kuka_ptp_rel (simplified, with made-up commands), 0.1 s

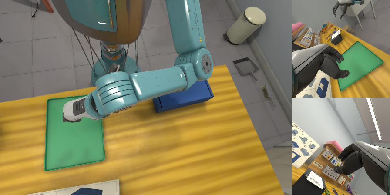R joints 24 70 -52 116 105 43 -46, 530 -289 1005, 88 20 -44, 43 10 90, 29, tips 15 25 125, 21 69 125, 4 69 125. L joints 57 36 -43 103 72 -79 -15, 497 130 980, 0 0 -100, -44 90 0, 37, tips 15 -21 124, 21 -73 125, 4 -73 125. Torso joints 317. Base. Camera 553 280 1449, -34 2 -94, -27 96 12

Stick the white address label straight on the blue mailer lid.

R: PTP_REL {A1 -0.29, A2 -0.97, A3 -0.33, A4 -1.00, A5 -1.22, A6 0.17, A7 0.48}
R: GRIP(29.1)
L: GRIP(37.3)
SET_base({forward 0.3, left -0.3, turn_left -0.01})
